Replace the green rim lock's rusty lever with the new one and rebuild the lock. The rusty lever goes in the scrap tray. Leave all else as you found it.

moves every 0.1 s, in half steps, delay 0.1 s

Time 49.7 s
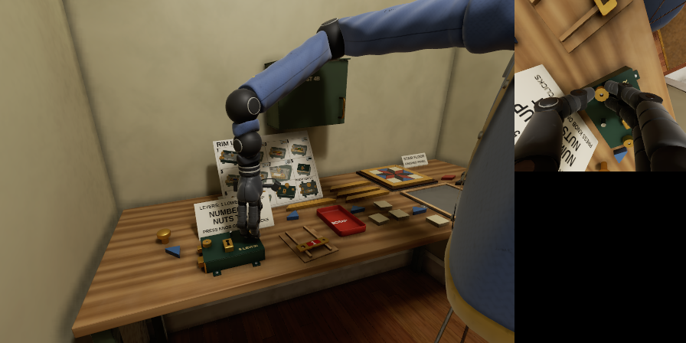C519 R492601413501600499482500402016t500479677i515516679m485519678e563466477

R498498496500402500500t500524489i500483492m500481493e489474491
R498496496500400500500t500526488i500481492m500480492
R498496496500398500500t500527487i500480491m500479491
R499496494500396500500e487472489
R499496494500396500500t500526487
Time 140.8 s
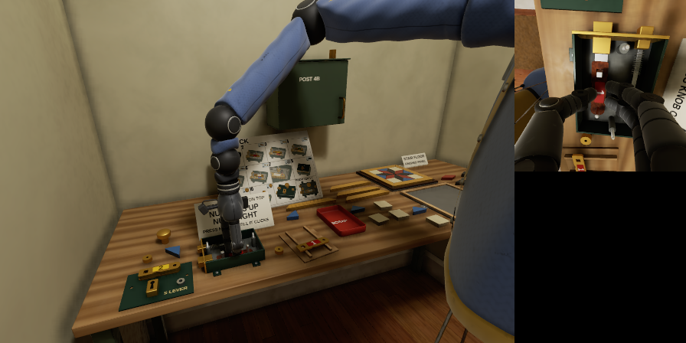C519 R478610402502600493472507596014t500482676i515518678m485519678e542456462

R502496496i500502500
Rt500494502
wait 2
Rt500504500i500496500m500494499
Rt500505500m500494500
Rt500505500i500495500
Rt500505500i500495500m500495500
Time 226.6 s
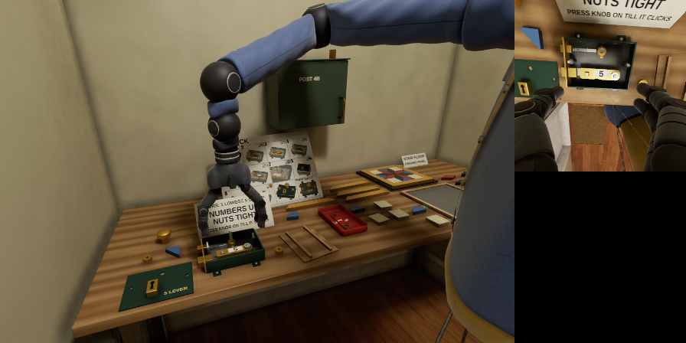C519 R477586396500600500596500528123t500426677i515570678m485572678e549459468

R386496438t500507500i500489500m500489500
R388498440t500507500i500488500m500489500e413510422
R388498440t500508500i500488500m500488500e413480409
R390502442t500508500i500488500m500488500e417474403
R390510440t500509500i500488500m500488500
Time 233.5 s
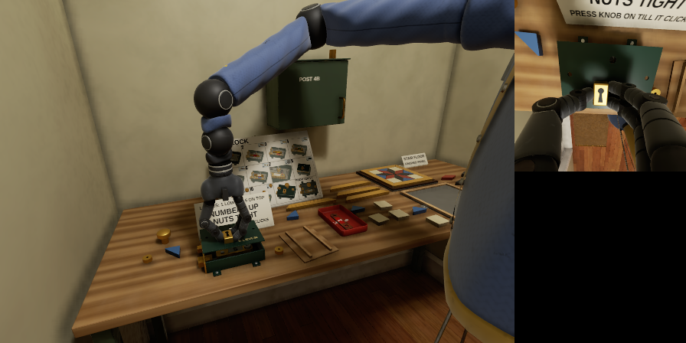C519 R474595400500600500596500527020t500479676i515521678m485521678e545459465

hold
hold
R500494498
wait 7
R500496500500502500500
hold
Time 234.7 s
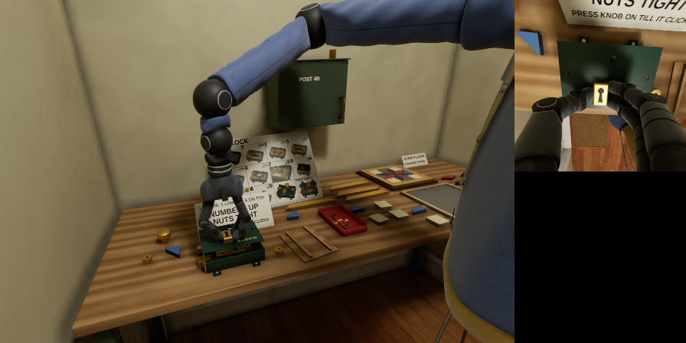C519 R474595399500600500596500528020t500479676i515521678m485521678e544459464

R500498498
R500504496502500500500
R502512498
R502516498
R502516498
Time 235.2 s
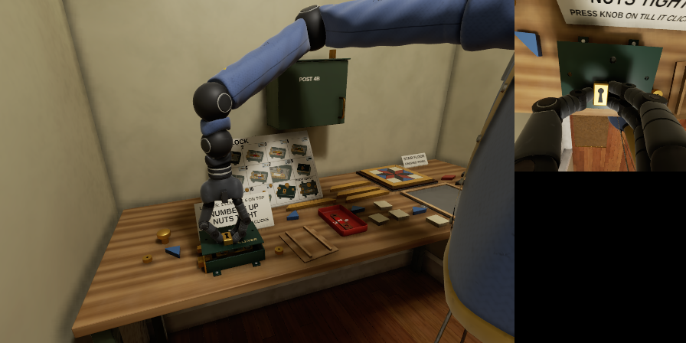C519 R474597400500600500596500527020t500479676i515521678m485521678e544461464

R500516496
R500514496
hold
hold
hold
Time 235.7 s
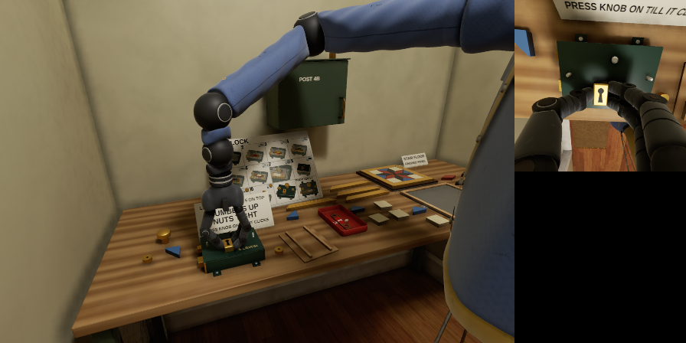C519 R474602400500600500596500527020t500479676i515521678m485521678e543464464

hold
R500500498500500500500t500520492i500483494m500483494
Rt500507497i500494498m500494498
Rt500499500i500501500m500501500
Rt500498500i500502500m500502500
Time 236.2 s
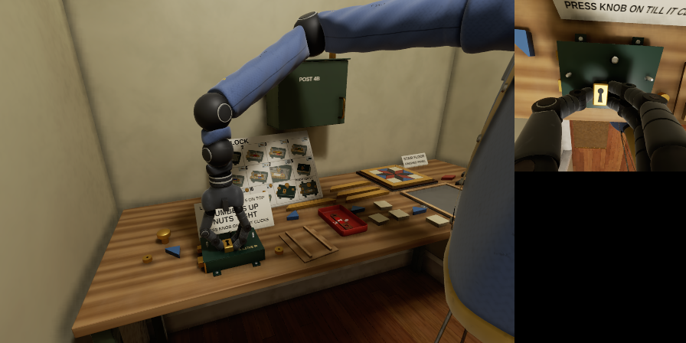C519 R474602400500600500596500527021t500478676i515521678m485522678e543464464

Rt500497500i500503500m500503500
Rt500497500i500504500m500504500
Rt500495500i500504500m500504500
hold
Ri500502500
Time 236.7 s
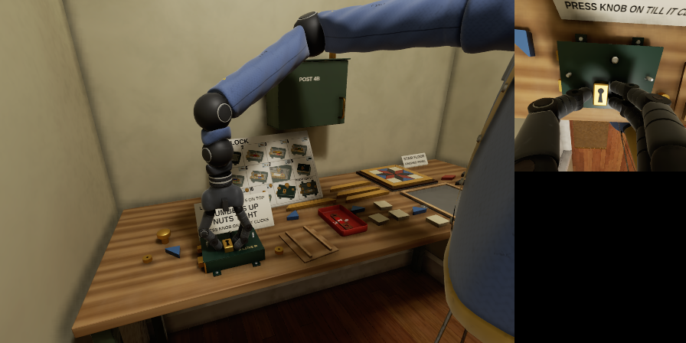C519 R474602400500600500596500527032t500472676i515527678m485527678e543464464

hold
R502488498
R502474498
R494450497500496500500
R484426497500492500500e501450494
R456424498500482500500e484444477
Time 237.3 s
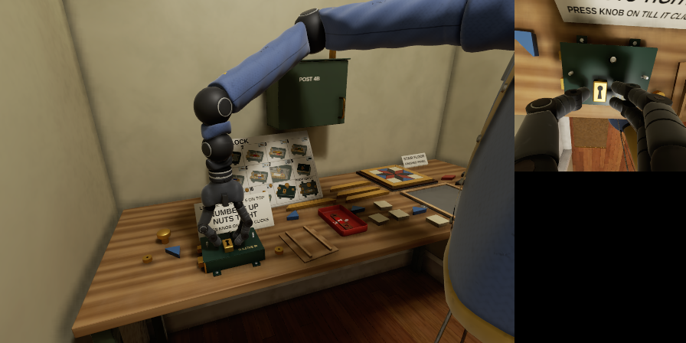C519 R473597400500600500596500528035t500471676i515528678m485528678e544461465

R413444498500466500500
R383470497500452498500
R371486498502448498500
R367494500502446500500
R371496500500446502500
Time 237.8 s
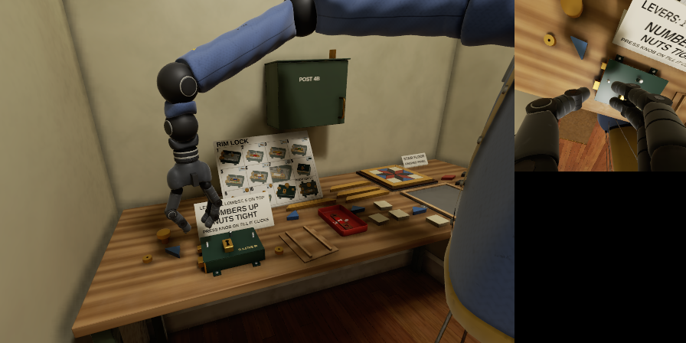C519 R450585400501600500582499557035t500471676i515528678m485528678e532451452

R371502500500446502500
R375514499500448502500
R393538498500456504500
R428570499502470504500
R466582499502484504500
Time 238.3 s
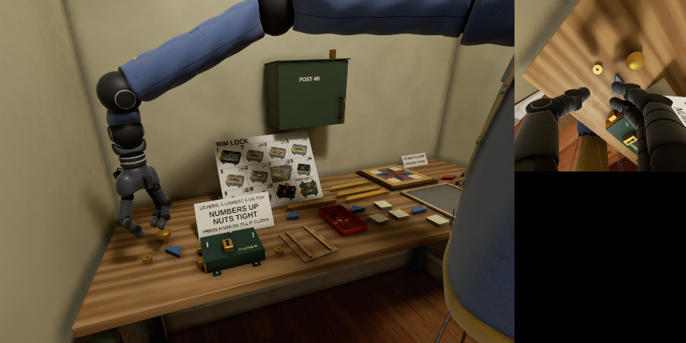C519 R418589400501600499547500588035t500471676i515528678m485528678e513454429

R490568499
R500542502
R504518500
hold
hold
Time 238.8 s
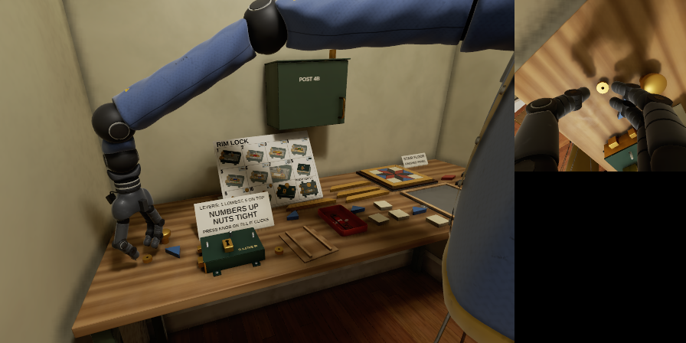C519 R413603400500600500541500591035t500471676i515528678m485528678e508465424

hold
hold
hold
R504498500
hold
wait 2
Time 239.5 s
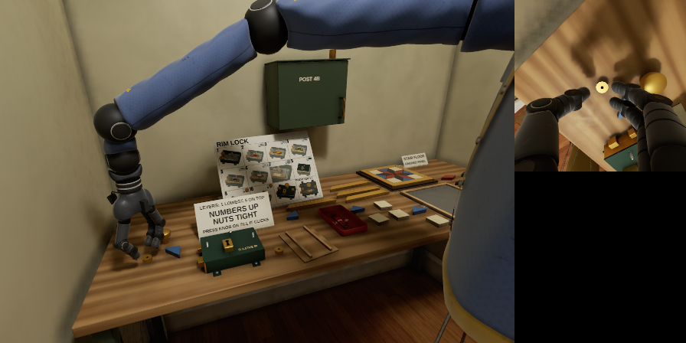C519 R414604400500600500541500591035t500471676i515528678m485528678e508465425

R502508500t500502500i500498500m500499500
R504518502500500498500t500509497i500493498m500494498
R504526502t500504499i500497499m500497499
R502526500t500498501i500501501m500500501e496536496
R500526498i500503501e496540496
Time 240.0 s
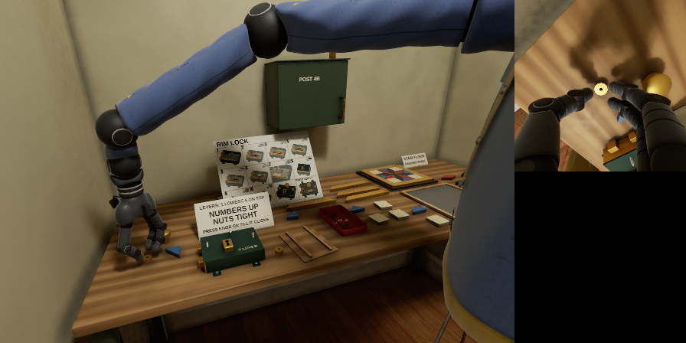C519 R414608401501600499541500591025t500476675i515524677m485524677e508467424

R502520498m500502501e498538500
R502510498
hold
hold
hold
Rt500504500i500496500m500496500
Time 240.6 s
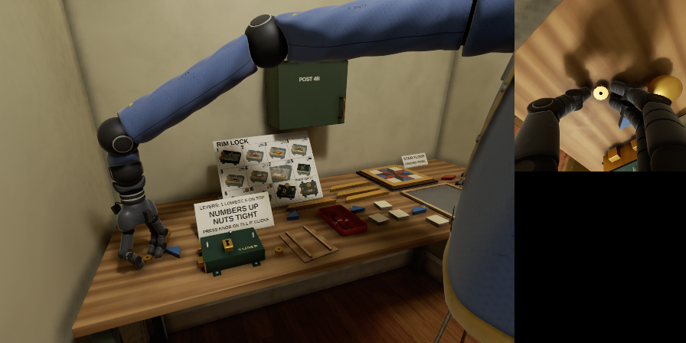C519 R414612401500600499541500591032t500472677i515527678m485527678e508473425

Rt500505500m500495500
Rt500505500i500496500m500495500
Rt500505500i500496500m500495500
Rt500505500i500496500m500495500
Rt500505500i500496500m500495500
Rt500501500i500495500m500495500
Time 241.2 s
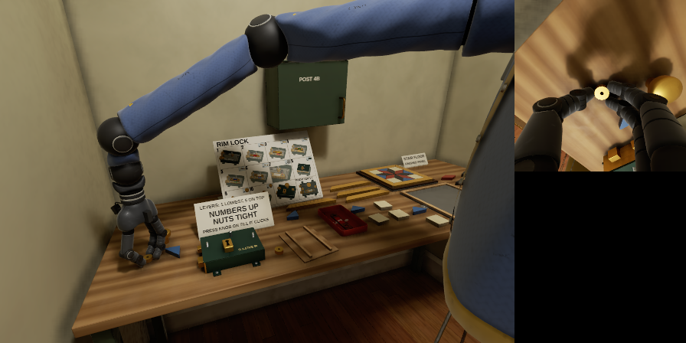C519 R414612401500600499541500591018t500479677i515521678m485520678e508473425

Ri500501500m500495500
Ri500501500m500494500
Ri500499500m500499500
Rt500511496i500491497m500494497
Rt500518493i500486496m500489495
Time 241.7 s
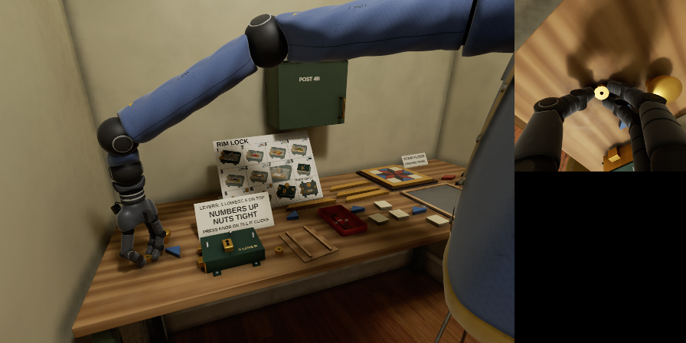C519 R414612401500600500541500591016t500479677i515521678m485514679e508473425

R500494498t500518492i500486495m500488494
R500482498t500517493i500486495m500487495
R502464498i500485495
R506436499502498500500t500517493m500487495
R516414499500492500500i500484494m500486494
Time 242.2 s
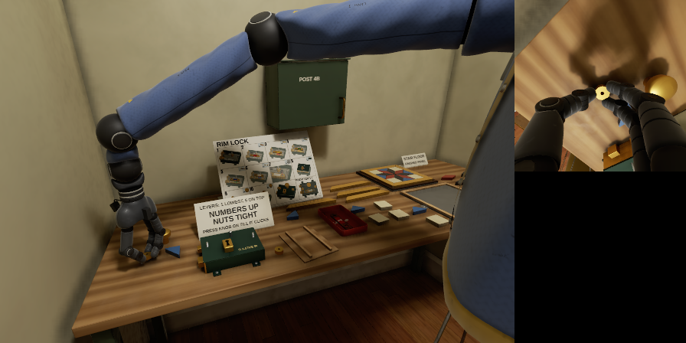C519 R414608401500600500541500591011t500482676i515519678m485514678e508470426

R540404502500478500500t500519492m500485494
R573410505500460500500t500521491i500482493m500483493
R601438505500444498500t500522490i500480492m500482492
R621466507500434498500
R631490506498430496500
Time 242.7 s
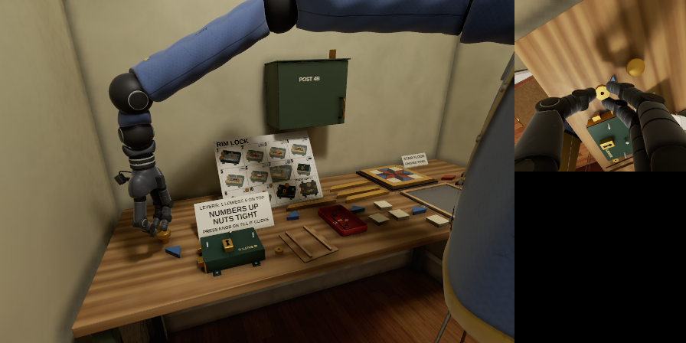C519 R428588402499600501516499599011t500483676i515519678m485513678e519449437

R631500508500428496500
R617518505500436496500
R595536503500448498500
R558546501498468498500
R526546500498486498500
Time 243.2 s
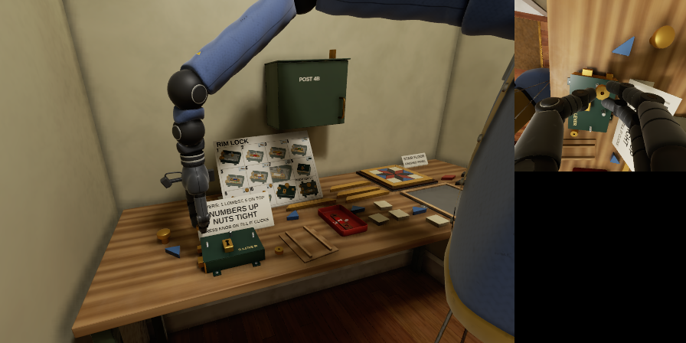C519 R458590404499600501459499591011t500483676i515519678m485513678e533438450

R506528497500496498500
hold
hold
hold
hold
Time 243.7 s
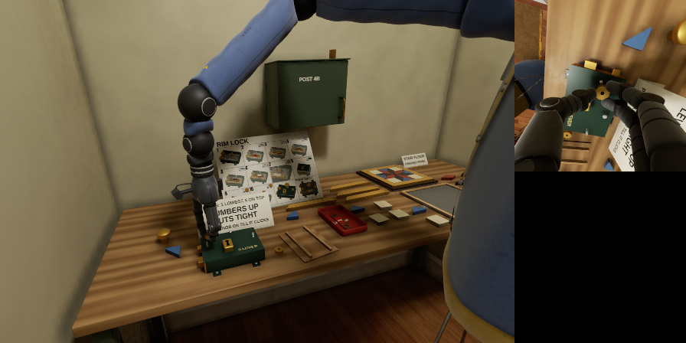C519 R461596404500600500453500588011t500483676i515519678m485513678e533442451

hold
hold
R500498496
hold
R500498496
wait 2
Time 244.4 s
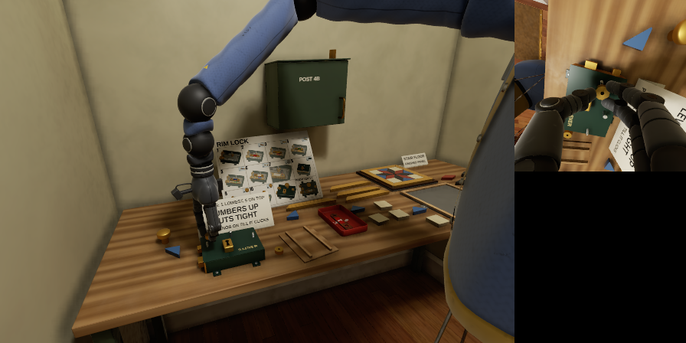C519 R461597404500600500453500588011t500483676i515519678m485513678e533442451

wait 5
R491498493
R485498489
R489500491
hold
hold
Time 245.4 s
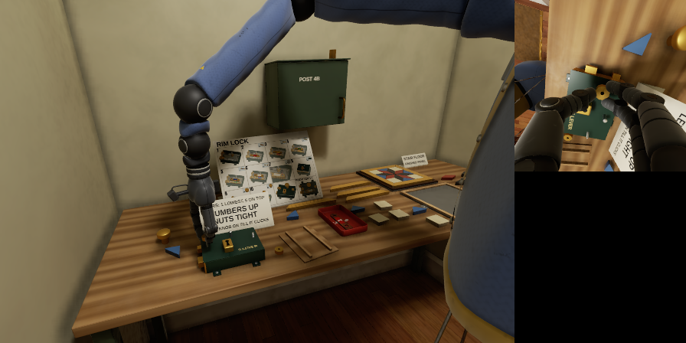C519 R459597403500600500453500588011t500483676i515519678m485513678e532442449

R500500498
R500504498
R500508496
R500508498i500479491
R500508498
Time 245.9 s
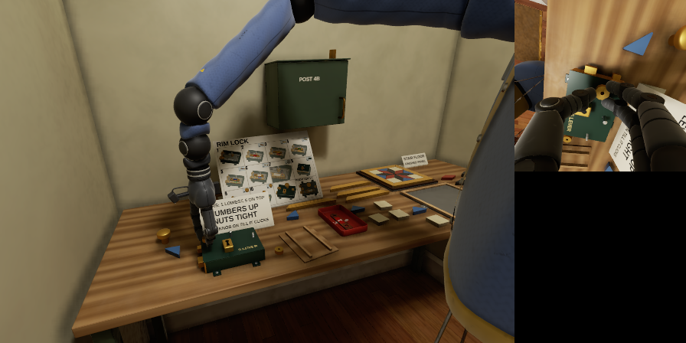C519 R459598403500600500453500588011t500483676i515519678m485513678e531443449

R502504498
hold
hold
hold
R500504496
R500510496500506500500
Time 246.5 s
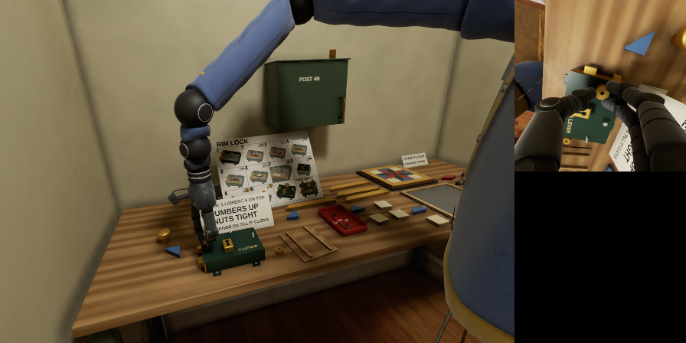C519 R459599403500600500453500588011t500483676i515518678m485513678e531444449

R500510496500542500500
R500502496500582500500e508538517
R500498496500602500500
R500498496500604500500
R500498496500606500500
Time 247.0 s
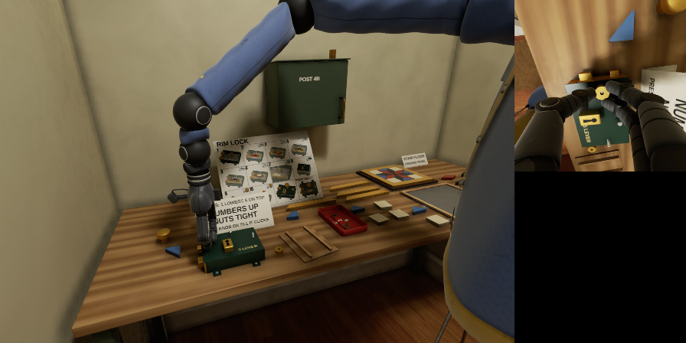C519 R459601402500600500500500600011t500482676i515518678m485513678e532451452

R500498496500604502500
R500498496500604500500
R500498496500606500500e507542511
R500498498500606500500
R500498498502604500500
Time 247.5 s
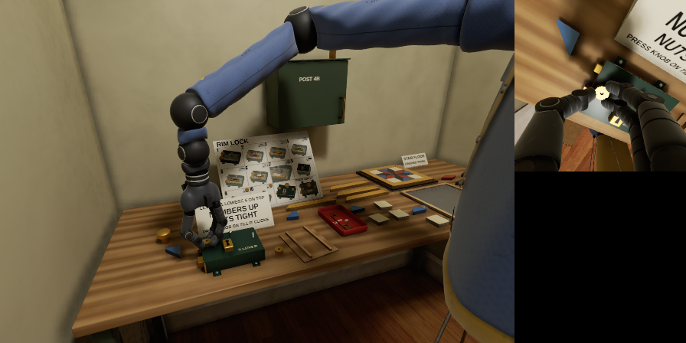C519 R458601402500600499582500558011t500482676i515518678m485513677e536463458

R500498498502604500500
R500498498500606500500
R500498500500606502500
R502498500500604500500e511540509
R502498500500602500500
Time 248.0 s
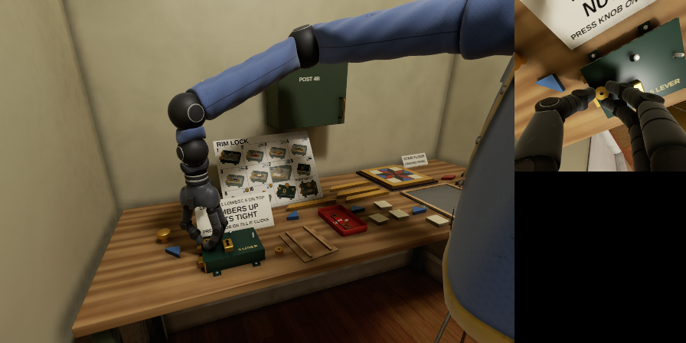C519 R457601403500600500594500467011t500482676i515517678m485512677e539474461

R502498500500602500500
R502498500502600500500e506536503
R504498500502600500500
R504498500500600500500
R506498499500602500500e511532505
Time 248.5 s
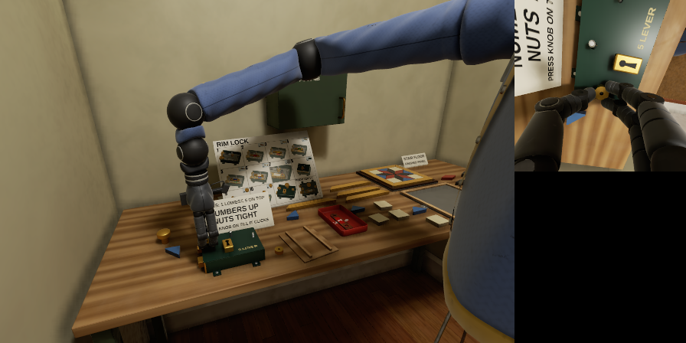C519 R457601403500600500531500405011t500481676i515517677m485512677e541483463

R506498499502600500500
R506498499502602500500
R506498499500602502500
R506498497500598502500e506528501
R508498497500594500500
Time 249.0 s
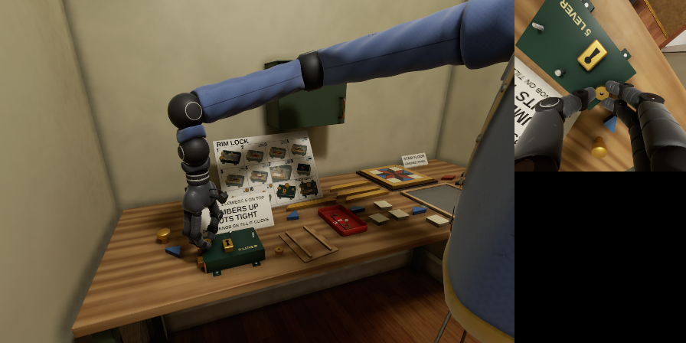C519 R458601404500600500443500418011t500482676i515517677m485512677e544491464

R506498497500590500500e498506498
R506498495500588500500e498488500
R506498495502590500500
R506498495500590500500
R506498495500590500500e504522500
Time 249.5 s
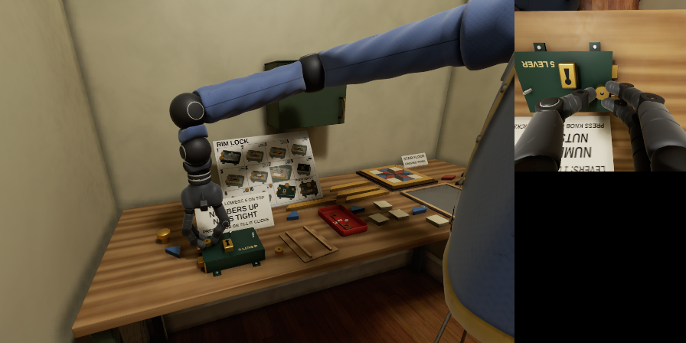C519 R459601404500600500401500487011t500482676i515518678m485513678e544492464

R506498495500588500500
R504498496502570500500e498500498
R504498496500536500500
R504498498500510498500
hold
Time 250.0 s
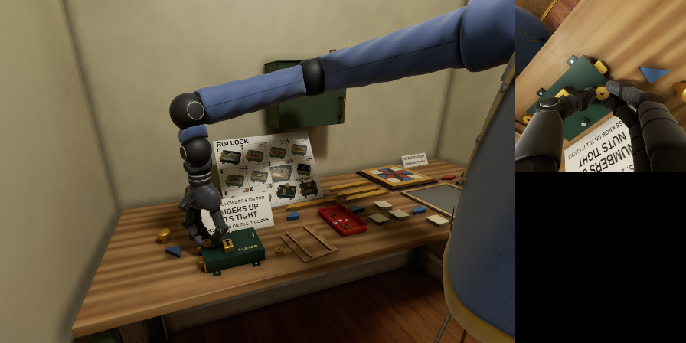C519 R459601403500600500413500549011t500483676i515518678m485513678e545495464

hold
Rt500511496i500489497m500491497e498488500
Rt500501500i500499500m500499500e496478500
Rt500499500i500501500m500501500e492472499
R502500498500492500500t500497499i500502499m500502499
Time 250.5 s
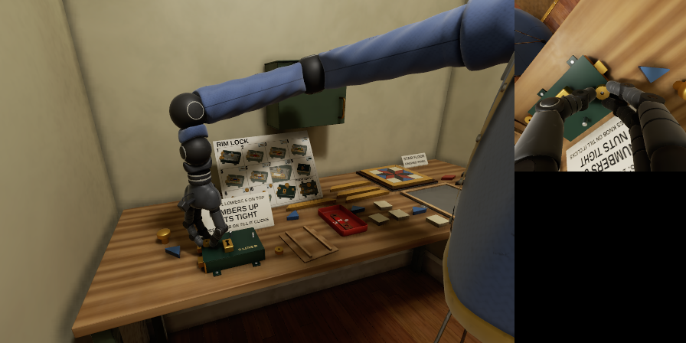C519 R459601403500600500413500550012t500482677i515519678m485514678e544492464

R502500498500458500500t500496499i500503499m500503499e494476499
R502498498500422500500t500492500i500506500m500510500
R500496498500400498500t500494500i500506500m500512500
R498496496500398498500i500505500m500508500e487470493
R498498498500398500500t500497501i500501500m500503500
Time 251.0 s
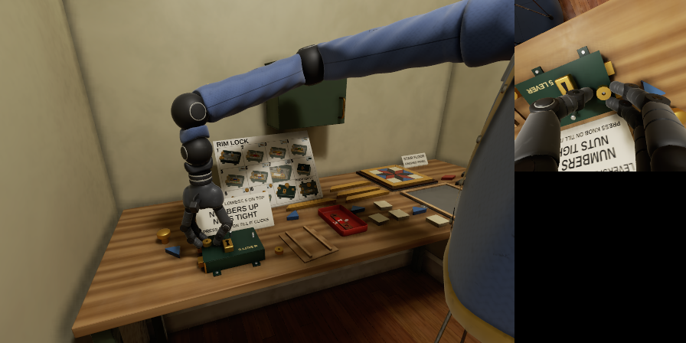C519 R460601403500600500400500505027t500475676i515526678m485523678e543485464

R498496498500398500500i500498500
R500496498500400500500m500499500e491468495
R498496498500400500500i500498500
R498496500500400500500t500501500
R498498498500398498500e487468489
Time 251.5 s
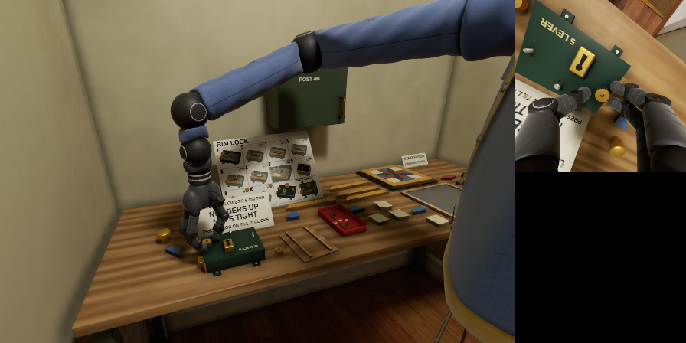C519 R459601403500600500436500423031t500472677i515526678m485526678e540476462

R496496498500398500500
R498496498500400500500e487460487
R498496498500406500500
R498498498500410500500e491486491
R500500496500410500500
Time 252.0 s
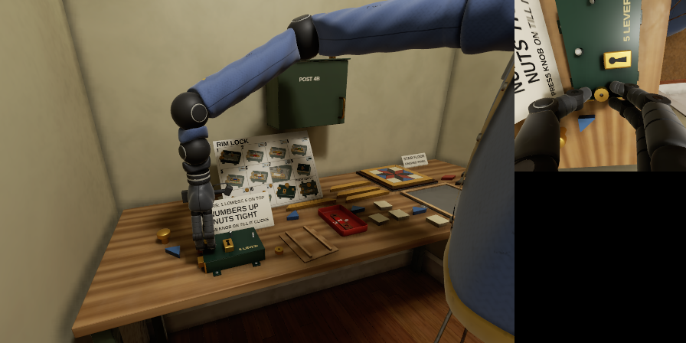C519 R458601404500600500521500402030t500473677i515526678m485526678e537466460

R498498496500404500500
R498494496502398500500
R497496494502396500500e484460481
R499496494500394498500
R500496496500394498500
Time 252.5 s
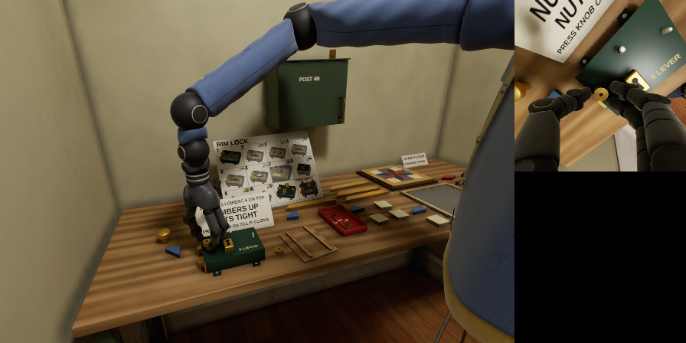C519 R458601403500600500589500454030t500473677i515526678m485526678e535459456

R502498496500394500500e484460475
R500496496500394500500
R501496494500394500500
R501498494500396500500e483460471
R502498498500394500500
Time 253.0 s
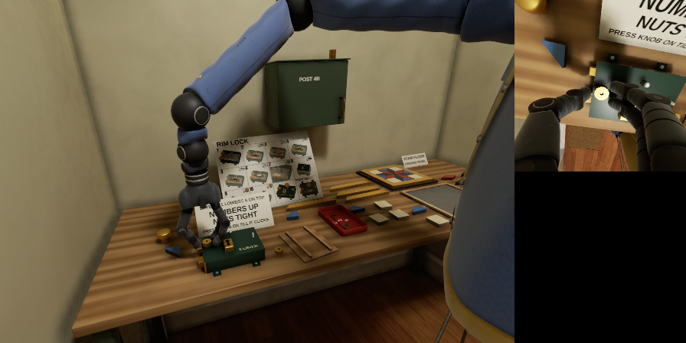C519 R458601402500600500588500547030t500473677i515526678m485526678e530447449

R500496496500394498500
R502496498500396498500
R502496496500394500500e480460460
R502496498500394500500
R504496496500390500500
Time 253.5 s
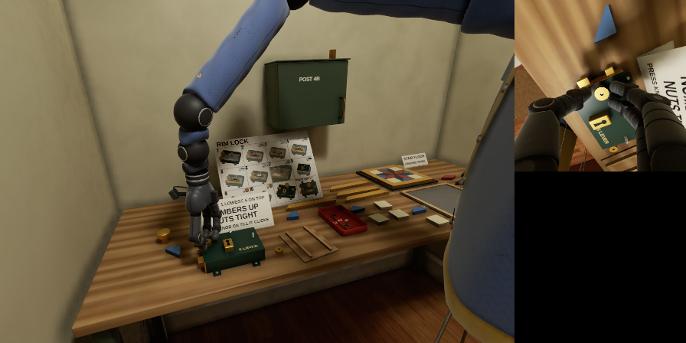C519 R458601402500600500512500599030t500473677i515526678m485526678e526436440

R504496498500404500500
R502496500500444500500
R500498500500480500500
hold
hold
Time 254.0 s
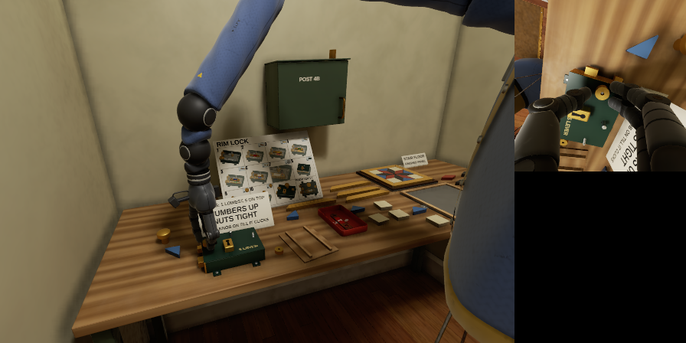C519 R459601402500600500449500586030t500473677i515526678m485526678e523428433

R500498496t500505500i500495500m500496500
Re501516510
Rt500505500i500495500m500496500
Rt500505500i500495500m500496500
Rt500505500i500495500m500496500
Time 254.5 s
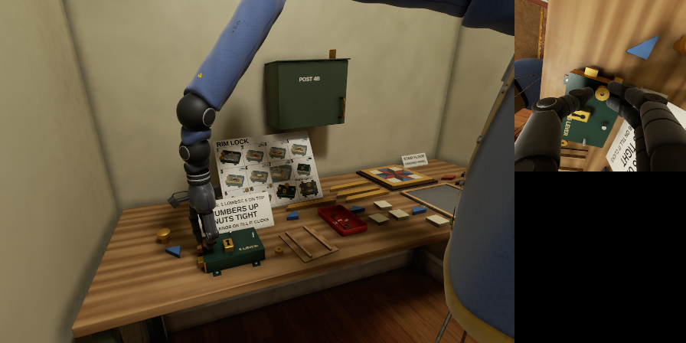C519 R459601402500600500449500586021t500478677i515521678m485522678e523430434

R500498498500508500500t500501500i500495500m500496500
R500498498500544500500t500505498i500496499m500497499
R500500498500584500500t500515493i500489495m500490496
R500500498500604500500t500524488i500483492m500483493
R498498498500606500500t500525488i500482492m500482493
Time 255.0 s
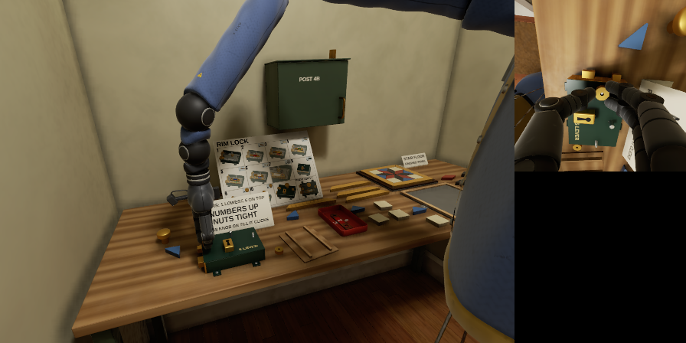C519 R459601402500600500478500598013t500482676i515517678m485518677e525433438

R500496498500606500500i500482492
R500498500500606500500e515548535
R500498500502606500500
R502498500502606500500
R502498500500606500500
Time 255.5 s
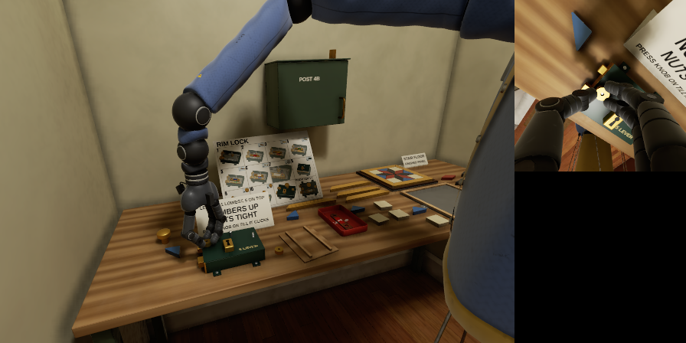C519 R458601402500600500568500573010t500484675i515516677m485517677e529445448

R504498500500606500500e514544525
R504498500502606500500
R504498498502606500500
R504500498500606500500
R506500497500606500500e512548517
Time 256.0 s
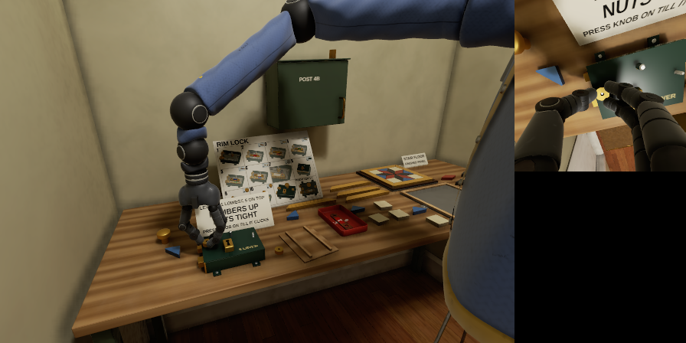C519 R457601403500600500599500486010t500483675i515516677m485516677e534457455

R506498497500606500500
R506500497500604500500
R506500497500604500500e509544511
R506500495500602498500
R506500495500602498500
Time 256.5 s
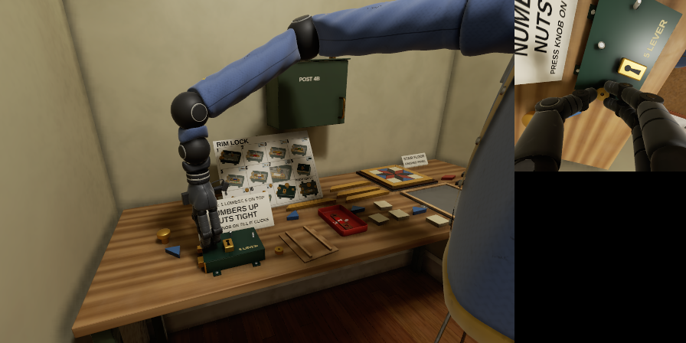C519 R458601404499600500545500411010t500484675i515516677m485517677e538468460

R506502495500602500500
R505502493500600500500e509540507
R503502494500600500500
R503502494500602500500m500482492
R503502494500602500500e506538503
